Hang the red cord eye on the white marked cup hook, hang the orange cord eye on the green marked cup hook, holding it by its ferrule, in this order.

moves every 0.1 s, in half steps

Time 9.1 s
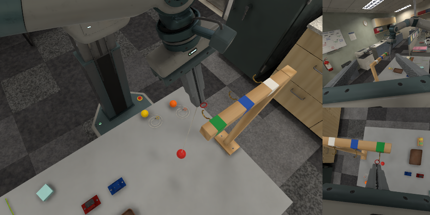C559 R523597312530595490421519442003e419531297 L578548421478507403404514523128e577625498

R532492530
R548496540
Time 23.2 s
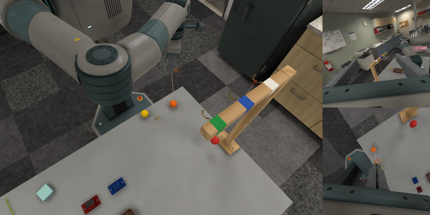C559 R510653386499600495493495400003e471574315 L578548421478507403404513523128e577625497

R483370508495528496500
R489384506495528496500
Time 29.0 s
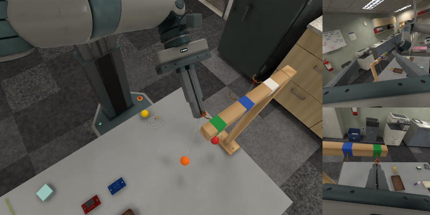C559 R525607306534554423409496458003e445538305 L578548421478507403404513523128e577625497

R501504494471494482500
R499502497481496489500
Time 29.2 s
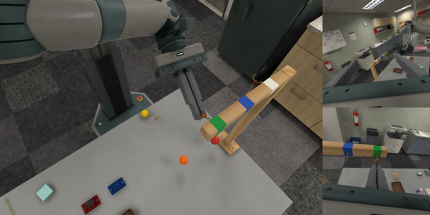C559 R526608306538544418410497457003e447539306 L578548421478507403404513523128e577625497

R498500499490498493500
hold
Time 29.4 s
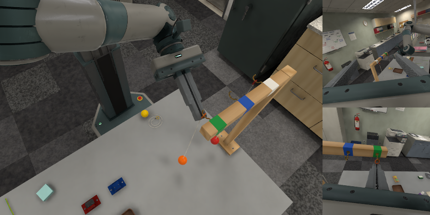C559 R526608306539540417410498456003e448540307 L578548421478507403404513523128e577625497

hold
hold
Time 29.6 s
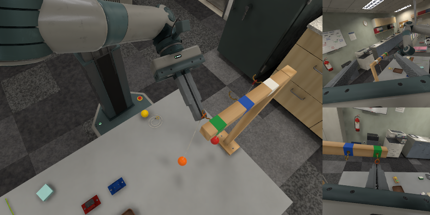C559 R526608306540539417410498456003e449540307 L578548421478507403404514523128e577625497

hold
hold
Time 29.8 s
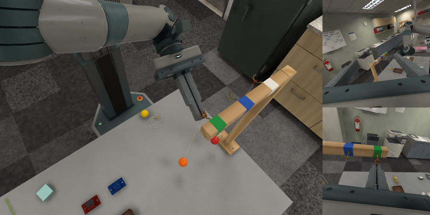C559 R526608306540539417410498456003e449540307 L578548421478507403404514523128e577625497

hold
hold
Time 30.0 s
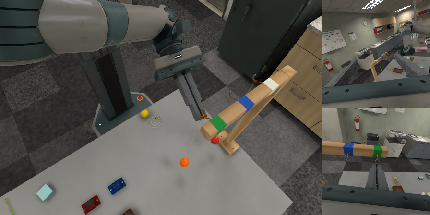C559 R526608306540539417410498456003e449540307 L578548421478507403404513523128e577625497

hold
hold
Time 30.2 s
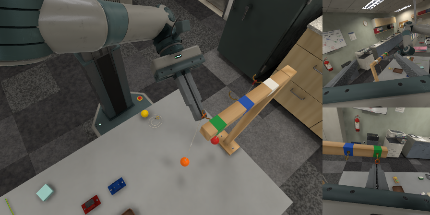C559 R526608306540539417410498456003e449540307 L578548421478507403404513523128e577625497

hold
hold
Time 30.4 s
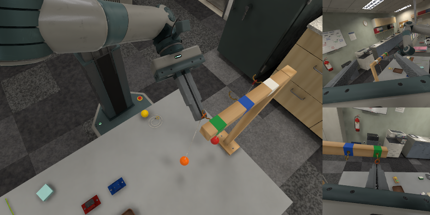C559 R526608306540539417410498456003e449540307 L578548421478507403404513523128e577625497

hold
hold
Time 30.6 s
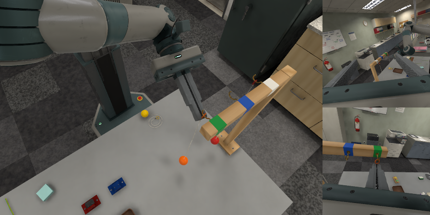C559 R526608306540539417410498456003e449540307 L578548421478507403404513523128e577625497

hold
hold
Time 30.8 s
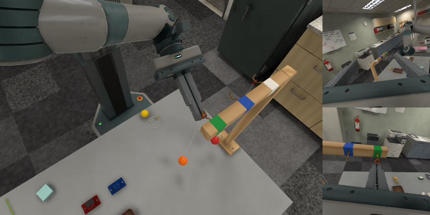C559 R526608306540539417410498456003e449540307 L578548421478507403404513523128e577625497

hold
hold
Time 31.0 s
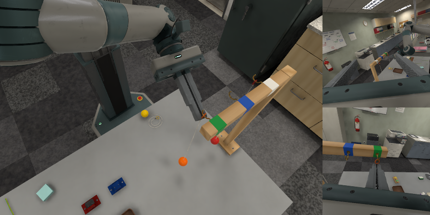C559 R526608306540539417410498456003e449540307 L578548421478507403404513523128e577625497

hold
hold
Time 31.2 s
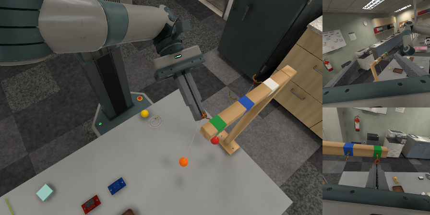C559 R526608306540539417410498456003e449540307 L578548421478507403404513523128e577625497

hold
hold
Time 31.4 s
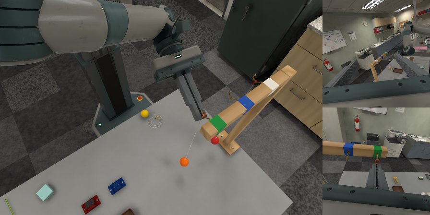C559 R526608306540539417410498456003e449540307 L578548421478507403404513523128e577625497

hold
hold
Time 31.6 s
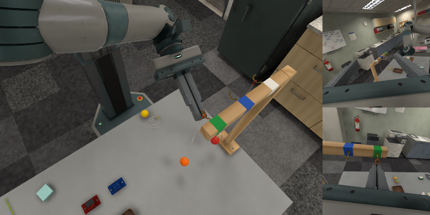C559 R526608306540539417410498456003e449540307 L578548421478507403404513523128e577625497

hold
hold
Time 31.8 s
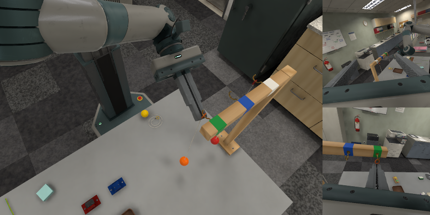C559 R526608306540539417410498456003e449540307 L578548421478507403404513523128e577625497

hold
hold
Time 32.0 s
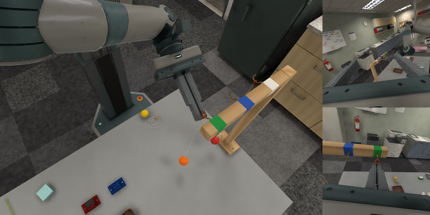C559 R526608306540539417410498456003e449540307 L578548421478507403404513523128e577625497

hold
hold
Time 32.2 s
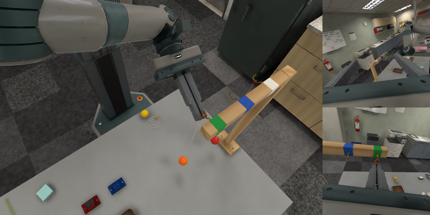C559 R526608306540539417410498456003e449540307 L578548421478507403404513523128e577625497

hold
hold
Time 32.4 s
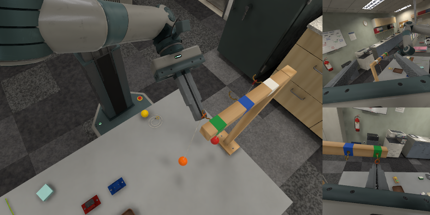C559 R526608306540539417410498456003e449540307 L578548421478507403404513523128e577625497

hold
hold
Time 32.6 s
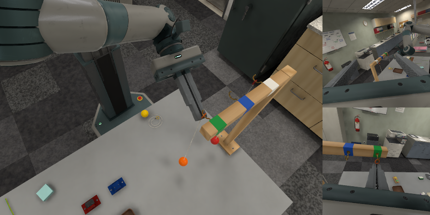C559 R526608306540539417410498456003e449540307 L578548421478507403404513523128e577625497

hold
hold
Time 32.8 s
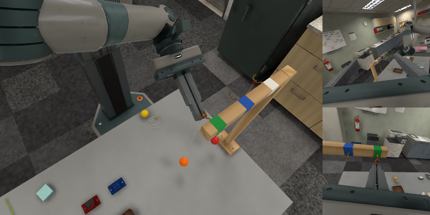C559 R526608306540539417410498456003e449540307 L578548421478507403404513523128e577625497

hold
hold
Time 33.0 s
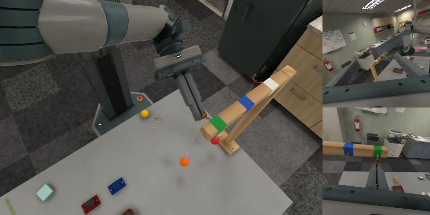C559 R526608306540539417410498456003e449540307 L578548421478507403404513523128e577625497

hold
hold
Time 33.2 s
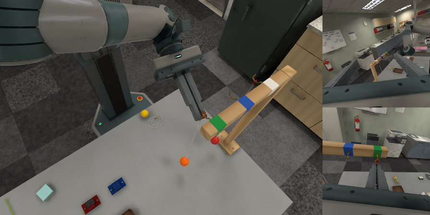C559 R526608306540539417410498456003e449540307 L578548421478507403404513523128e577625497

hold
hold
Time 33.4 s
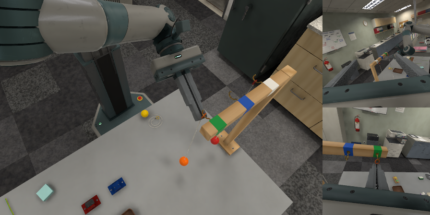C559 R526608306540539417410498456003e449540307 L578548421478507403404513523128e577625497

hold
hold
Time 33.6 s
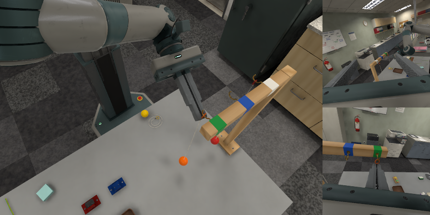C559 R526608306540539417410498456003e449540307 L578548421478507403404513523128e577625497

hold
hold
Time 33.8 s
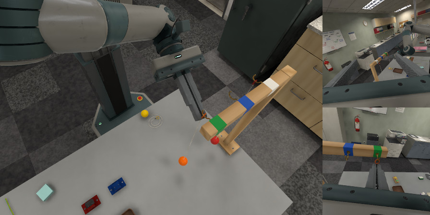C559 R526608306540539417410498456003e449540307 L578548421478507403404513523128e577625497

R496498500500500500523
hold
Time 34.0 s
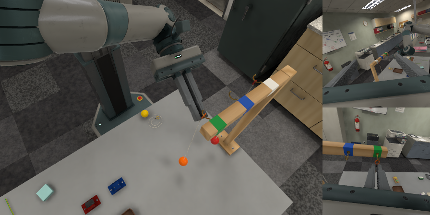C559 R526608306540539417410498456023e449540307 L578548421478507403404513523128e577625497

hold
hold
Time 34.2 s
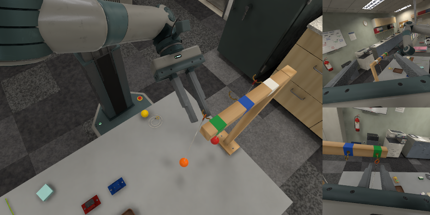C559 R526608305540539417410498456026e449540307 L578548421478507403404513523128e577625497

hold
hold
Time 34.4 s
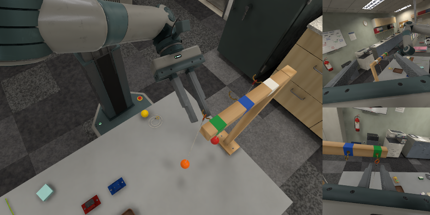C559 R526608305540539417410498456026e449540307 L578548421478507403404513523128e577625497

R495498502
R493498506e504494506
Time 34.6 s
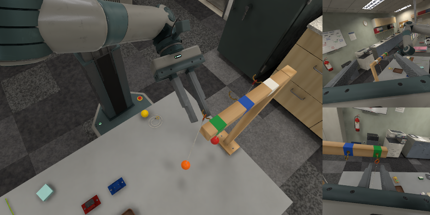C559 R526608306540539417410498456026e449540307 L578548421478507403404513523128e577625497

R486494516505500503500
R474492532511500505500
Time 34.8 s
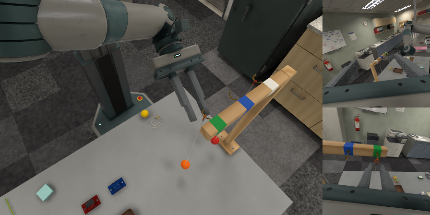C559 R525608307539540417410498456026e449539307 L578548421478507403404513523128e577625497

R459486552516500508500
R443484571524500511500e485452519
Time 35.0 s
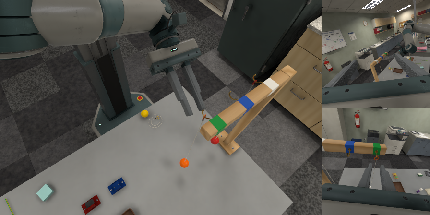C559 R522607311539545420410498456026e447538307 L578548421478507403404513523128e577625498

R435480585527502513540e482434529
R428478595530502516540e480434530
